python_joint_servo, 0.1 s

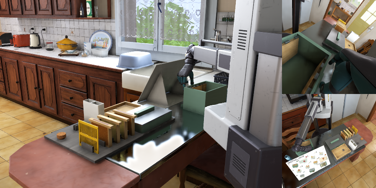R joints 3 87 292 25 -111 -117, 733 27 120, -8 -12 -99, -52 85 -6, 35, tips 15 11 122, 15 85 123, 6 36 86, -9 31 78, -18 32 69. Torso joints 696. Base. Camera -732 641 550, 93 -21 -29, -22 -98 0
arm.servo_j([0.048, 1.527, 0.292, 0.442, -1.942, -2.050])
arm.gripper.move(0.035)
arm.move_thumb(0.015, 0.011, 0.122)
arm.move_index(0.015, 0.085, 0.123)
arm.move_middle(0.006, 0.036, 0.086)
arm.move_ring(-0.009, 0.031, 0.078)
arm.move_little(-0.018, 0.032, 0.069)
torso.move(0.696)
base.move(0.000, 0.000, 0.000)

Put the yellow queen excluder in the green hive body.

arm.servo_j([0.045, 1.563, 0.294, 0.450, -1.974, -2.030])
arm.move_middle(0.006, 0.037, 0.087)
arm.move_little(-0.018, 0.033, 0.071)
